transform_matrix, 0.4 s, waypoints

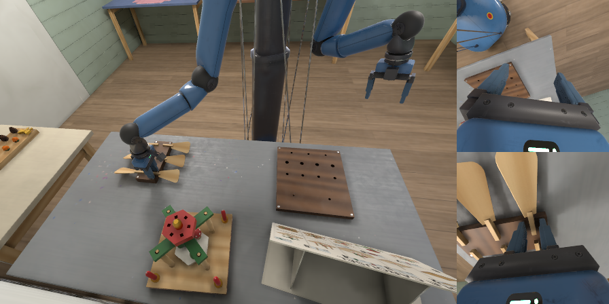R 269 -618 21, -1 -4 -100, 94 -35 0, 28. L 310 287 233, 19 6 -98, 73 66 18, 94. Base. Camera 845 -347 721, -65 6 -76, 19 98 -8
right matrix: 0.345 0.939 -0.010 0.269 0.938 -0.345 -0.036 -0.618 -0.038 0.003 -0.999 0.021; gripper: 0.028
left matrix: -0.655 0.732 0.186 0.310 0.751 0.657 0.059 0.287 -0.079 0.179 -0.981 0.233; gripper: 0.094
base: 0.000 0.000 0.000

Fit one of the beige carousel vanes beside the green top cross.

right matrix: 0.345 0.939 -0.009 0.269 0.938 -0.345 -0.037 -0.618 -0.038 0.004 -0.999 0.021; gripper: 0.000
left matrix: -0.655 0.732 0.186 0.310 0.751 0.657 0.059 0.287 -0.079 0.178 -0.981 0.233
